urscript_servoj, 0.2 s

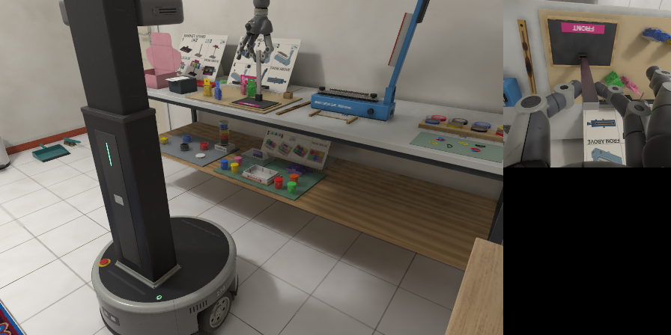R joints 22 47 15 102 -22 38 -98, 605 -82 997, 2 7 -100, 7 99 8, 13, tips 0 -18 174, 30 95 176, 0 18 177, -30 96 176. Torso joints 960. Base. Camera -727 -964 1211, 74 52 -43, 57 -82 -2
servoj([0.3873, 0.8279, 0.2550, 1.7724, -0.3759, 0.6550, -1.7042])
rq_move(233)
set_thumb([0.000, -0.018, 0.174])
set_index([0.030, 0.095, 0.176])
set_middle([0.000, 0.018, 0.177])
set_ring([-0.030, 0.096, 0.176])
set_torso([0.960])
set_base([0.000, 0.000, 0.0000])

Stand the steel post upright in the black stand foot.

servoj([0.3848, 0.8385, 0.2522, 1.7717, -0.3762, 0.6453, -1.6995])
rq_move(254)
set_thumb([0.000, 0.001, 0.166])
set_index([0.030, 0.094, 0.176])
set_middle([0.000, -0.013, 0.162])
set_ring([-0.030, 0.095, 0.176])
